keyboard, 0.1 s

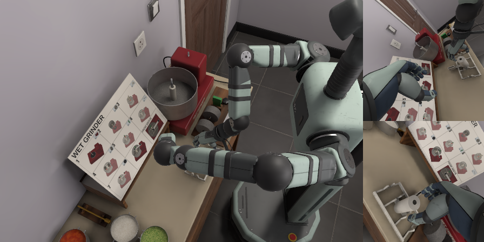R 60 1155 621, 0 100 0, -98 0 18, 60, tips 13 3 104, 17 75 105, 4 76 105, -10 76 102. L -70 939 496, -1 100 1, 9 1 -100, 45, tips 12 -11 104, 18 -68 106, 3 -68 105, -10 -69 102. Base. Camera 2085, -3 83 55, 100 4 0

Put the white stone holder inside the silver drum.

R> a2 f5 x1 index 0 -1 0
